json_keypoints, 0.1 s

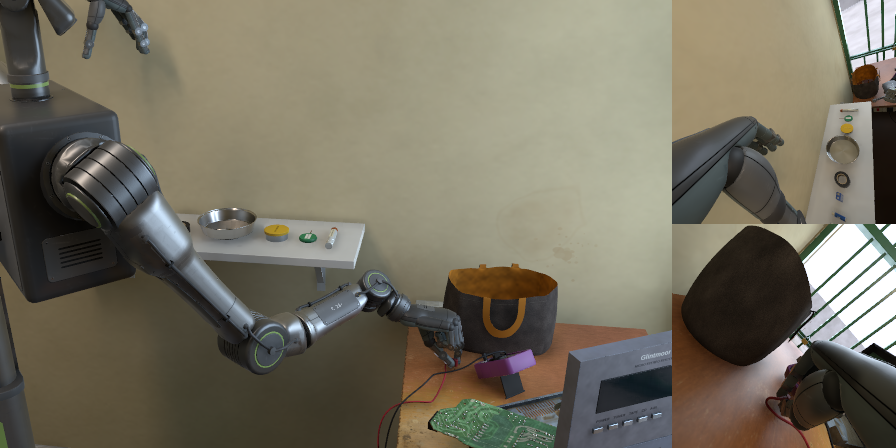R 774 -339 20, 17 -38 -91, 75 -55 37, 0, tips 9 51 145, 19 65 149, 8 53 75, -12 51 66, -26 50 60. L 338 368 661, 0 0 -100, -100 0 0, 114, tips 18 13 147, 25 -124 148, 5 -124 149, -15 -125 145, -33 -123 122. Camera -230 -1247 889, 55 74 -38, 80 -60 0
{"right": {"points": [753.5, -293.5, 129.6, 766.2, -333.4, 16.7, 781.1, -344.5, 24.0], "thumb": [8.9, 50.6, 145.5], "index": [19.4, 64.7, 149.2], "middle": [7.8, 53.4, 74.7], "ring": [-11.7, 51.3, 66.2], "little": [-26.0, 49.9, 60.4]}, "left": {"points": [338.2, 368.5, 780.7, 270.9, 368.5, 660.9, 405.1, 368.4, 660.6], "thumb": [17.9, 12.6, 147.0], "index": [25.1, -124.1, 148.4], "middle": [4.8, -124.5, 149.1], "ring": [-14.9, -125.3, 144.6], "little": [-33.4, -123.0, 122.4]}}

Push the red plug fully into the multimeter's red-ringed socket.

{"right": {"points": [752.7, -293.9, 129.1, 765.9, -333.1, 16.0, 780.8, -344.3, 23.4], "thumb": [8.9, 49.6, 145.5], "index": [19.4, 65.7, 149.2], "middle": [7.7, 53.2, 74.3], "ring": [-12.2, 51.2, 66.5], "little": [-25.2, 49.0, 60.9]}, "left": {"points": [338.0, 368.1, 780.8, 270.8, 368.2, 660.8, 405.0, 368.2, 660.7]}}
